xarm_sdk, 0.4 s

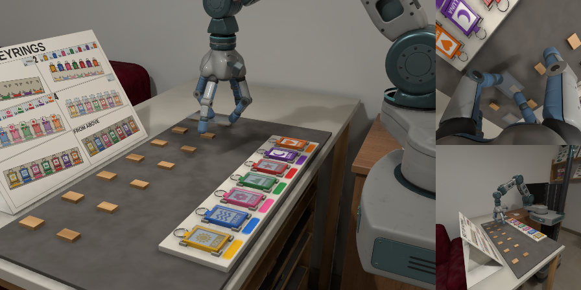R 545 -161 925, 1 0 -100, 100 0 1, 38, tips 0 -27 156, 98 0 156, 0 29 156, -102 0 154. Camera 106 743 1276, 41 -82 -39, -89 -45 0
arm.set_servo_cartesian([545.4, -160.6, 924.5, 179.5, 0.3, 89.8])
arm.set_gripper_position(200)
arm.move_thumb(0.0, -27.5, 156.1)
arm.move_index(98.0, 0.0, 155.5)
arm.move_middle(0.0, 29.2, 156.2)
arm.move_ring(-102.0, 0.0, 153.9)

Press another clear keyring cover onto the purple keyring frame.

arm.set_servo_cartesian([445.9, -141.8, 924.3, 180.0, -0.1, 89.9])
arm.set_gripper_position(120)
arm.move_thumb(0.0, -24.6, 155.3)
arm.move_index(97.6, 0.0, 155.7)
arm.move_middle(0.0, 23.6, 154.1)
arm.move_ring(-98.6, 0.0, 155.2)
